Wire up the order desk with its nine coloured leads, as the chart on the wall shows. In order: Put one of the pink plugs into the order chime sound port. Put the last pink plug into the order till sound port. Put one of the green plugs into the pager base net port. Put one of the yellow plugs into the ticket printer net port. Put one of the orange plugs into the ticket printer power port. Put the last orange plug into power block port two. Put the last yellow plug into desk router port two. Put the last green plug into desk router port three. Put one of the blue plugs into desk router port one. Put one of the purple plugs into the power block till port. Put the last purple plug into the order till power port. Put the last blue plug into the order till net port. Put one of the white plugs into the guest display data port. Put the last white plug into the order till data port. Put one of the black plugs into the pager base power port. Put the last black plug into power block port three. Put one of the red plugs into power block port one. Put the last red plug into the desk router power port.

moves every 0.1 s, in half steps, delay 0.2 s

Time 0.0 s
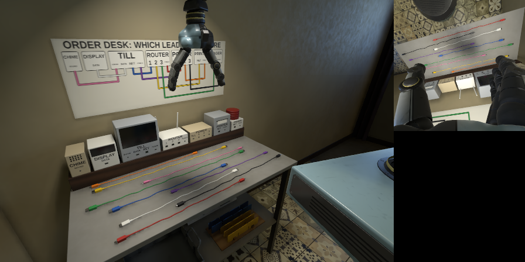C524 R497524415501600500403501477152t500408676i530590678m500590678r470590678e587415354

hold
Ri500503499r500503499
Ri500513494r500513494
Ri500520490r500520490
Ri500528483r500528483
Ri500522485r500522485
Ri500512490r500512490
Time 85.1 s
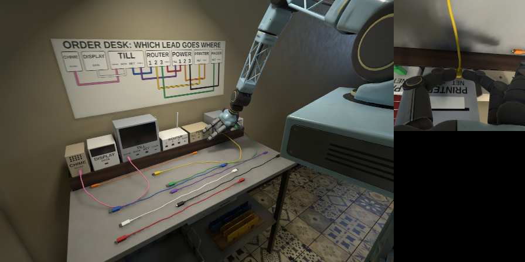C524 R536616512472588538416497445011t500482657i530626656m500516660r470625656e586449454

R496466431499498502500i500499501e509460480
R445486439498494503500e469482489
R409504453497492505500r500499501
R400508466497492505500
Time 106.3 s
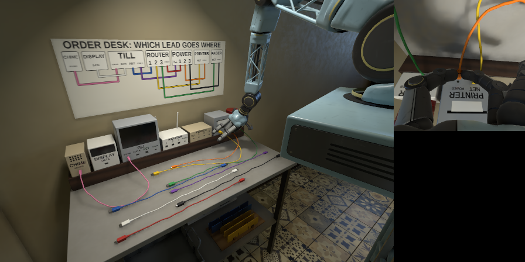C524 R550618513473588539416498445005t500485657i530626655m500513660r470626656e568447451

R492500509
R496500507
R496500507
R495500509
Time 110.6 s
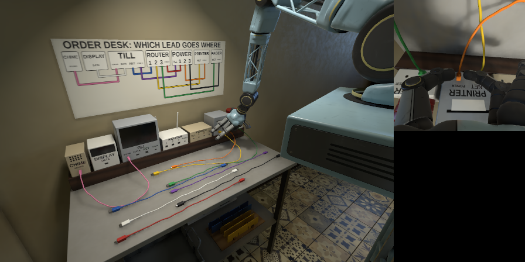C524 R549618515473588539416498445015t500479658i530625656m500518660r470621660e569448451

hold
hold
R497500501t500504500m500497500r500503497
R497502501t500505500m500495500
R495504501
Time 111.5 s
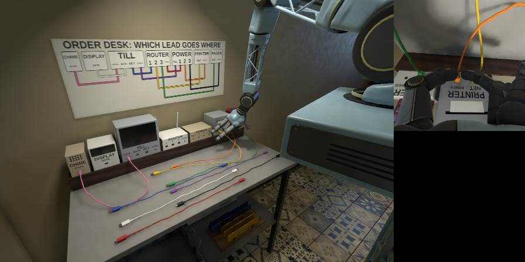C524 R548618515473588539416498445005t500484657i530623658m500512659r470621661e568448451

Rt500500501i500500501m500500501r500502498
Rt500503499i500497503m500496499r500498502
R500500500t500499502i500502498m500504503r500502498
Rt500500501r500501499
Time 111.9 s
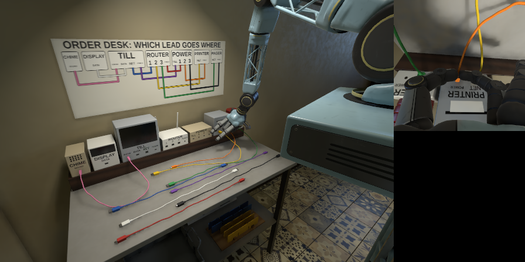C524 R548618515473588539416498445001t500485657i530623658m500509658r470623658e568448451

R498500503498500499500
R497500510
R496500511m500501500
R494500510
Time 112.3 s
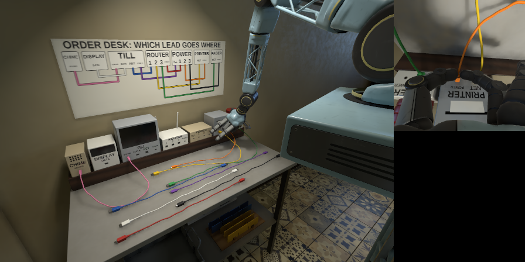C524 R548618516473588538416498445004t500485658i530624657m500512660r470624657e568448451

R493500508
R491498511
R490500513
R488498516t500499501
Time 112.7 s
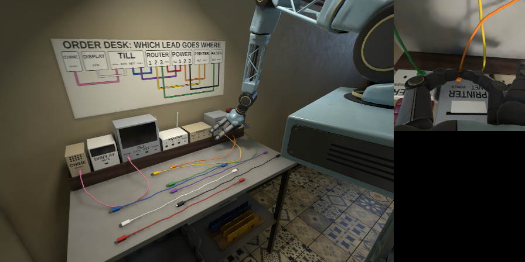C524 R548618517474589538416498446004t500485657i530625657m500513660r470624657e570448452

R487498515502500501500
R488496514t500498502
hold
Rt500498503
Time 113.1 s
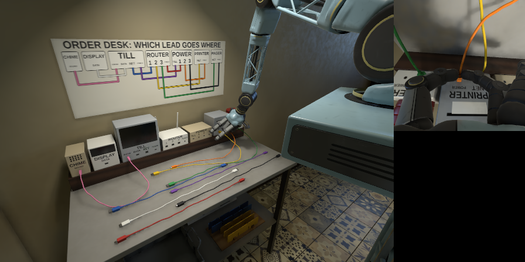C524 R548619517474589538416498446004t500486656i530625657m500513660r470624657e570449452

Rt500497503
R486496517
R485496519t500497504
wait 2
R485496514t500491504m500505500
R487496511t500487505m500508500
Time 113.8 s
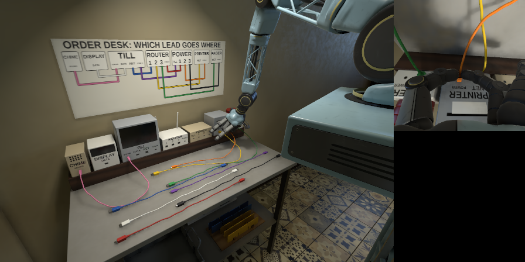C524 R548619517474589538416498446004t500486656i530625657m500513660r470624657e569449452

R491496508t500486505
R494496506t500487504m500503500
R501490498t500489504
R512482479t500500499
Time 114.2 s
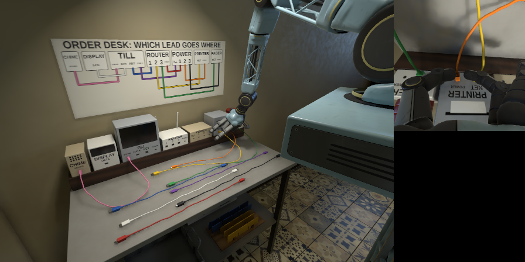C524 R547618517473588539416498446018t500478659i530625657m500520660r470624657e568449451

R523462451500496500500t500505498
R526454427500492500500
R493464420500482500500
R449480425499472502500t500502499e490470481
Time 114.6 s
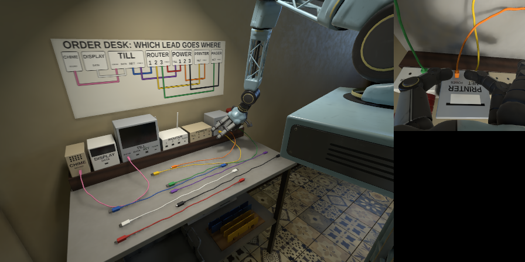C524 R550613511473588538417498444021t500475659i530625657m500520660r470624657e569443449

R425492434499464502500
R423494445499462502500
R428496452497462501500
R430498458497460501500
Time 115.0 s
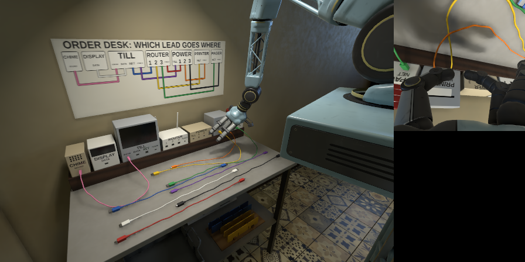C524 R540608495464588532431498428019t500478658i530625657m500520660r470624657e566436444

R434500462499460502500
R436500463499462502500
R436500463499462502500
R437500466499462502500
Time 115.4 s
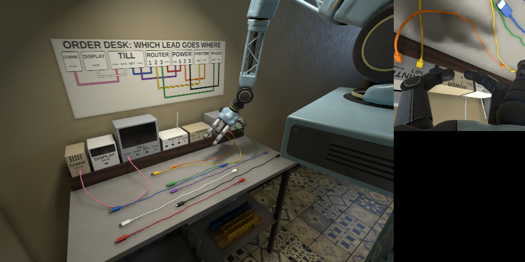C524 R525608486457588520454498411019t500478658i530625657m500520660r470624657e565435444

R438500467496462502500
R437500466496462502500
R437500466499462502500
R434502462499462502500
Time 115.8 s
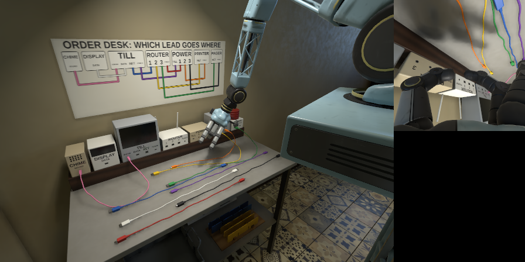C524 R511608479452588507480496402019t500478658i530625657m500520660r470624657e565437445

R432502461497462501500
R432504459497462501500
R428508457500462500500
R423510454500462500500e433522480
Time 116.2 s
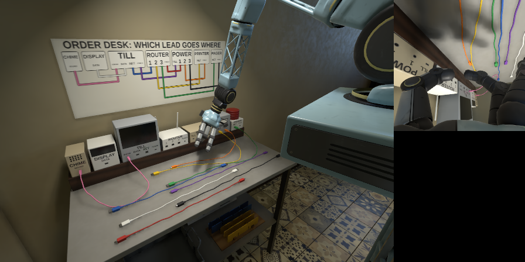C524 R497608471452587492508495400019t500478658i530625657m500520660r470624657e554440442

R414516449498464499500
R409524450498468499500
R413532459499478502500
R427540470499490502500
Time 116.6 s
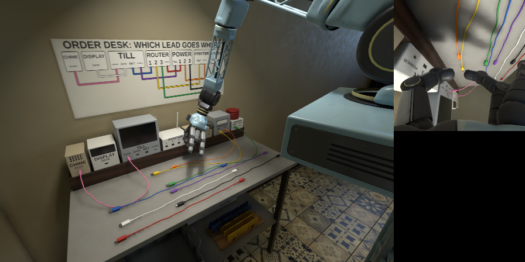C524 R480611460456587478535495407019t500478658i530625657m500520660r470624657e539444438

R453542485
R474540497
R490524501
hold
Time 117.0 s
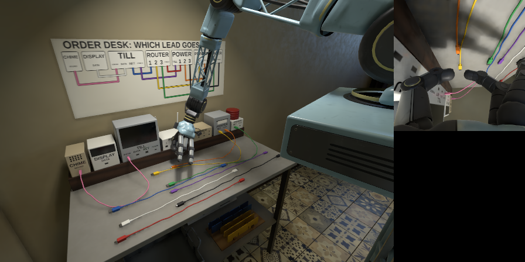C524 R467620455457587475542494409019t500478658i530625657m500520660r470624657e527454435

hold
R500500500
R498504499
R500514500501502498500
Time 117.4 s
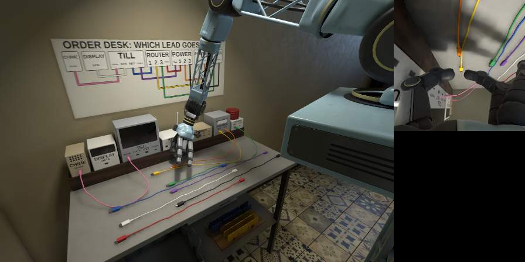C524 R466621455457587475542495409019t500478658i530625657m500520660r470624657e526456436

R503528499501504498500e505522512
R503540499501508498500
R503544502500510500500
R503544502
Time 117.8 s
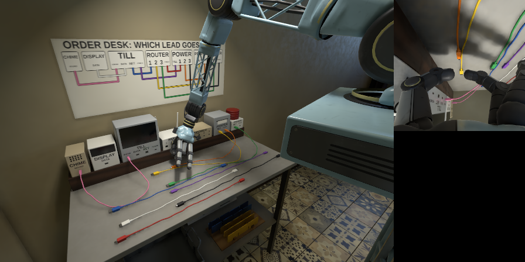C524 R466626455457587476540494408019t500478658i530625657m500520660r470624657e526459437

R502544501500504500500
R500540500
R500532500
R500522500
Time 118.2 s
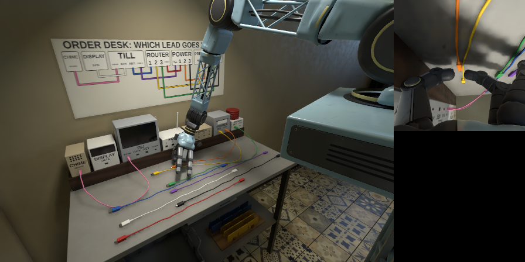C524 R466635456457587478536494407019t500478658i530625657m500520660r470624657e527467440

R500514500
hold
hold
Ri500498502
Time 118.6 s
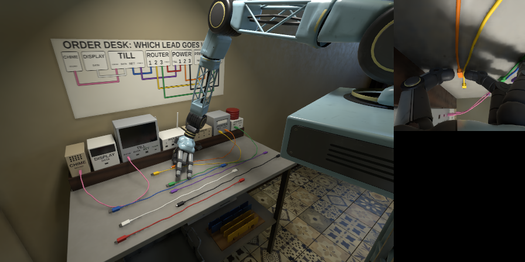C524 R466639456457587477535493407019t500478658i530626655m500520660r470624657e526472441

hold
Ri500498503
R500504500
Ri500497503
Rt500499500
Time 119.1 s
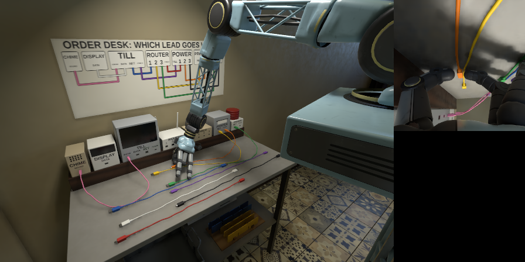C524 R466640456457587477535493407018t500478658i530626655m500520660r470624657e526472441

hold
Ri500496503
R500504500
hold
R500504500t500501500i500499501m500498500
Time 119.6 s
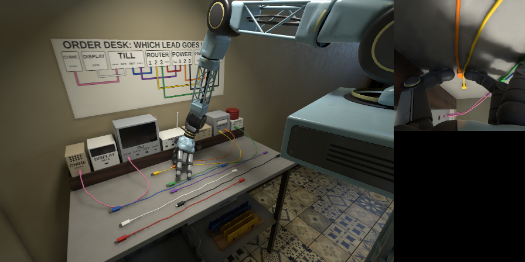C524 R466640456457587477536493407019t500478658i530626656m500520660r470624657e525472440

R500502500t500505500i500501500m500495500
R502500501505502503500
Rm500495500
Rt500504500m500495500
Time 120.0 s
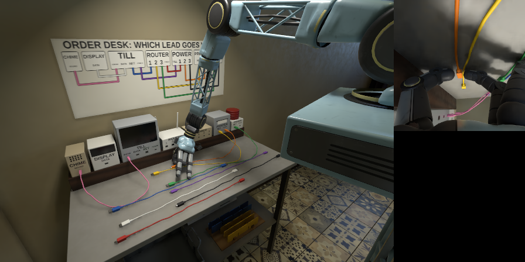C524 R467639455458587476536492407016t500479658i530625657m500518660r470624657e525472440

R500502500503500502500m500495500
Rt500502499i500498502m500495498r500499501
Rt500509495i500493506m500484491r500494505
Rt500515490m500475483r500493506
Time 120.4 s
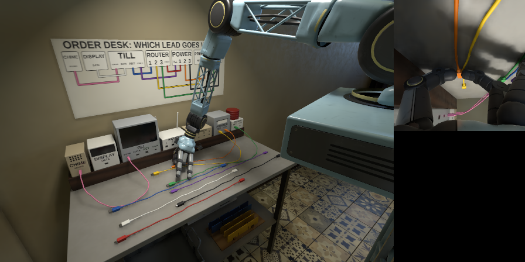C524 R467639456457588478535494406008t500483658i530626656m500514661r470624657e526471441

Rt500517489m500472480r500492506
Rt500517489i500493506r500492506
Ri500493506r500492506
Rr500492505
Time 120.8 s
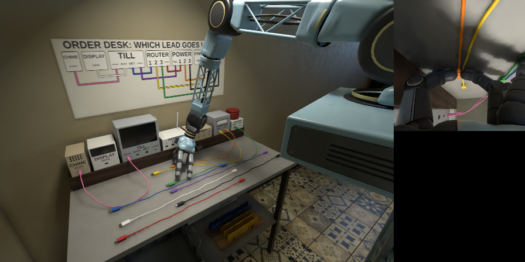C524 R467639455457588478535494406005t500484657i530625656m500512660r470618662e526471441

Rt500517490r500492505
Rm500472481r500492505
Ri500501499r500508495
Rt500517489r500516489
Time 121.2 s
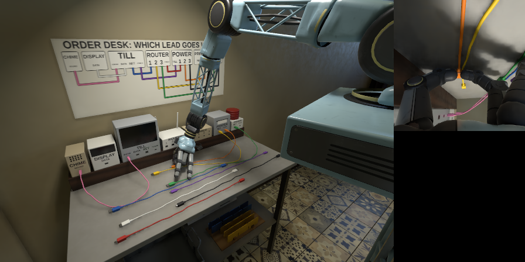C524 R467639455457588478535493407005t500484657i530625657m500512660r470608669e526471441

Rm500472480
Rr500512490
Rr500507494
hold
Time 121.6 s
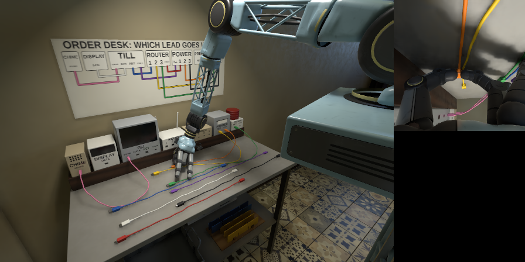C524 R467639456457588478535494406005t500484657i530626655m500512660r470619662e527471441

hold
hold
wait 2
R506478494
R513450489501502503500
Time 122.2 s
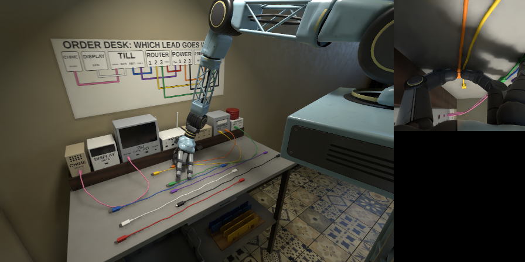C524 R467639456457588479535494406005t500484657i530627655m500512660r470626655e527471441

R523424492501512503500e547426506
R534418501499524502500e564418509
R539426513494530503500e571432513
R539444520490534506500
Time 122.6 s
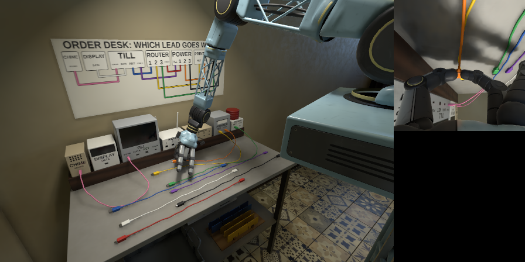C524 R470628454454587482529495404005t500484658i530626655m500512660r470626655e532462442

R538460522487534506500
R542470519485534505500
R545476519484534504500
R546480517484534504500
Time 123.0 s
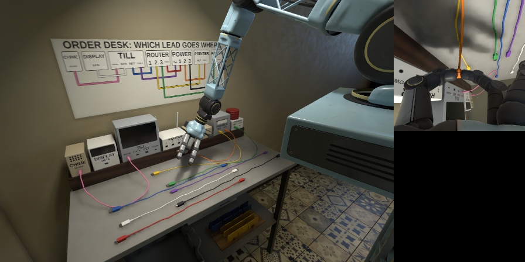C524 R479617458448585488504489401005t500484658i530626655m500512660r470626655e548451445

R546484517487534502500
R547488515491536499500
R547492515495536497500
R548496513497534494500
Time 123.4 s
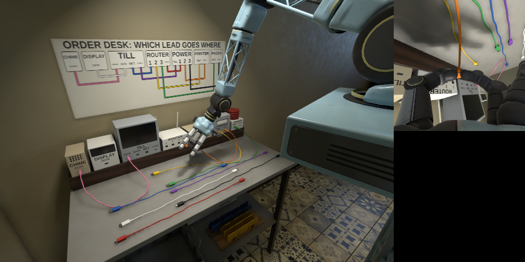C524 R488613462444583494479479405005t500484658i530626655m500512660r470626655e559447448

R544498511501532491500
R540498511506530490500
R539498513509530489500
R542500515511532488500
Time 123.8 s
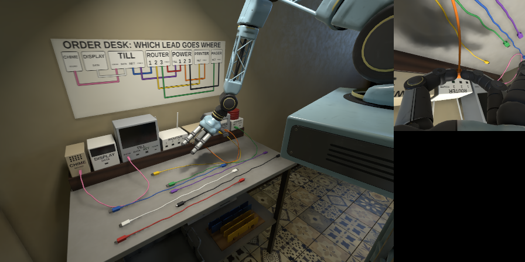C524 R498612465448585507455479413005t500484658i530626655m500512660r470626655e562442446

R545500519512534486500
R545500521515534486500
R547504531514536487500
R549508539513536489500
